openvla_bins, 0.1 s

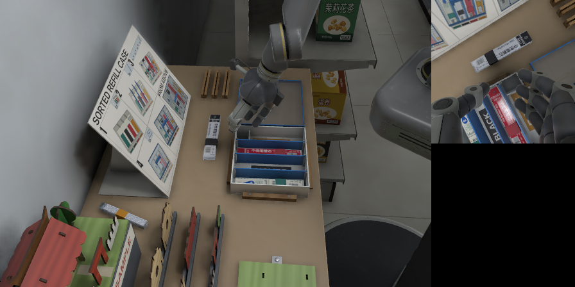R 73 -65 1169, -31 60 74, 60 -48 64, 46, tips 0 -36 176, 30 34 178, 0 33 178, -30 34 178. Base. Camera 894, -4 -70 -71

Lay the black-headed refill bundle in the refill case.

120 123 137 121 147 151 78 128 128 128 128 128 128 128 128 128 128 128 128 128 128 128
